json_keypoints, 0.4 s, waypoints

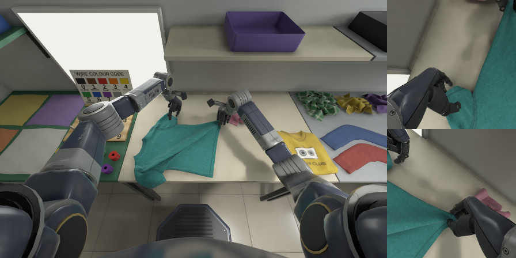R 563 -139 798, -26 9 -96, 97 0 -26, 0, tips 17 47 121, 21 59 126, 4 55 124, -13 53 122, -28 54 109. L 625 114 788, -38 24 -89, -75 49 45, 29, tips 15 -16 125, 15 -77 125, 6 -44 74, -10 -40 67, -21 -39 60. Base. Head 0 55. Camera 107 0 1401, 57 0 -82, 0 -100 0
{"right": {"points": [593.2, -150.7, 913.2, 552.9, -139.4, 800.3, 572.2, -139.4, 795.2], "thumb": [16.8, 47.1, 120.8], "index": [21.1, 59.2, 125.8], "middle": [3.8, 55.3, 123.7], "ring": [-12.7, 52.8, 122.0], "little": [-27.9, 54.2, 109.4]}, "left": {"points": [670.4, 84.4, 895.0, 606.5, 125.6, 798.9, 643.4, 101.7, 776.8], "thumb": [15.0, -16.3, 124.7], "index": [15.2, -77.4, 125.3], "middle": [6.1, -43.6, 74.0], "ring": [-9.7, -40.1, 66.5], "little": [-21.3, -39.0, 60.0]}, "base": [0.0, 0.0, 0.000], "head": [0.002, 0.958]}

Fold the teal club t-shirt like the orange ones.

{"right": {"points": [592.9, -151.4, 913.1, 552.9, -139.2, 800.2, 572.3, -139.2, 795.1], "thumb": [17.7, 62.9, 112.4], "index": [20.0, 42.4, 119.3], "middle": [4.3, 51.8, 121.9], "ring": [-12.7, 54.2, 122.1], "little": [-27.9, 54.1, 109.4]}, "left": {"points": [659.1, 99.0, 894.3, 595.7, 139.8, 798.0, 631.2, 116.7, 776.5], "thumb": [15.0, -17.3, 124.6], "index": [15.2, -77.1, 125.4], "middle": [6.9, -43.6, 74.3], "ring": [-9.8, -40.2, 66.6], "little": [-20.9, -39.0, 60.3]}, "base": [-0.1, 0.0, 0.000]}
